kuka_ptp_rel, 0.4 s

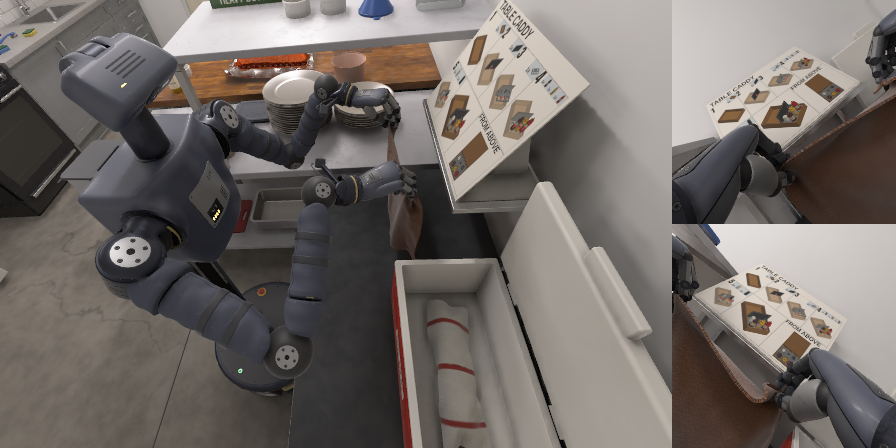R joints 64 20 -60 116 11 -72 55, 579 53 310, 58 27 -77, 70 32 64, 0, tips 14 41 123, 23 58 126, 4 54 125, -12 49 121, -28 51 110. L joints 23 29 16 126 47 -74 -2, 556 309 310, 62 -17 -77, -74 20 -64, 0, tips 15 -38 125, 22 -51 126, 4 -50 125, -13 -47 122, -27 -49 110. Torso joints 760. Base. Camera 521 -480 848, -14 61 -78, 99 10 -9

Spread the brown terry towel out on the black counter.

R: PTP_REL {A1 -0.20, A2 -0.29, A3 -1.30, A4 -5.39, A5 -2.64, A6 6.88, A7 0.12}
R: GRIP(0.0)
L: PTP_REL {A1 0.61, A2 -1.63, A3 -1.48, A4 -5.35, A5 -0.64, A6 6.15, A7 -4.03}
